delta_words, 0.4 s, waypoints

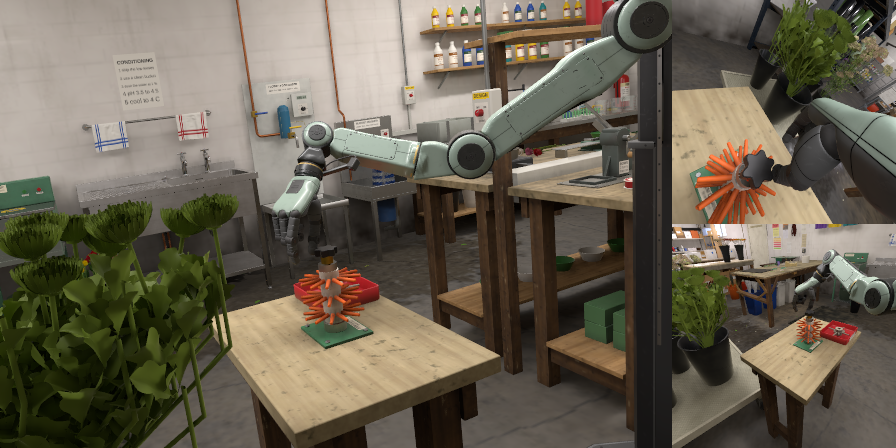R -104 306 1174, 0 100 0, -56 0 -83, 24, tips 16 29 147, 20 93 150, 8 52 89, -13 48 79. Camera 508, -3 21 98, 99 12 0

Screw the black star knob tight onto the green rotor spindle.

R right 48 down 2 near 2 ccw 9 open 15t502485501i500500500m500500500r500500499
